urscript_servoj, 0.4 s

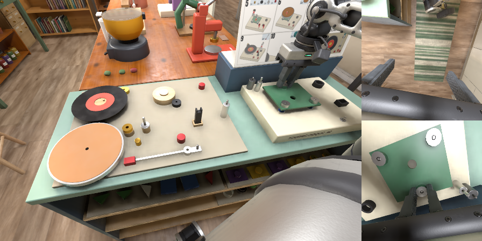R joints 85 99 -84 93 -89 91 -158, 308 -567 76, 0 0 -100, 47 88 0, 21. L joints 130 85 -99 124 111 -113 103, 291 350 211, 1 0 -100, -87 50 0, 110. Torso joints 321. Base. Head -32 48. Camera 107 -42 392, 57 -36 -74, -53 -85 0
servoj([1.4769, 1.7279, -1.4588, 1.6271, -1.5521, 1.5878, -2.7527]) # right
rq_move(205) # right
servoj([2.2705, 1.4860, -1.7328, 2.1729, 1.9376, -1.9671, 1.8034]) # left
rq_move(0) # left
set_torso([0.321])
set_base([0.000, 0.000, 0.0000])
set_head([-0.5580, 0.8356])

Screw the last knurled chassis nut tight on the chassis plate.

servoj([1.4413, 1.7290, -1.4253, 1.6289, -1.5480, 1.5851, -1.9037]) # right
rq_move(230) # right
servoj([2.2683, 1.4844, -1.7297, 2.1713, 1.9401, -1.9706, 1.8039]) # left
set_torso([0.320])
set_base([0.000, 0.000, 0.0002])
set_head([-0.5551, 0.8363])
